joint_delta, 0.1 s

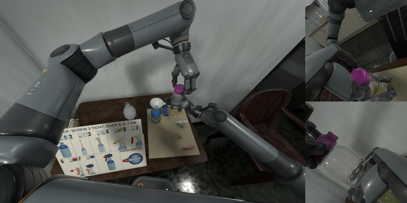R joints 6 58 -25 129 113 -17 34, 472 -34 299, -16 99 -1, 99 16 -3, 10, tips 16 20 121, 24 55 126, 6 38 120, -12 45 120. L joints 92 32 -59 82 130 -94 -71, 468 -78 395, 0 -1 -100, 84 54 0, 40, tips 27 -18 123, 26 -76 125, 6 -73 125, -14 -43 56. Torso joints 699. Base. Head 6 49. Camera 128 8 681, 66 7 -75, 10 -100 0

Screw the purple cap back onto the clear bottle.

R498489509494508483488490t503525496i498475489r500499500 L500497501495502494493503t498502500i500499500m500498500r500500500 B500500500 E500500
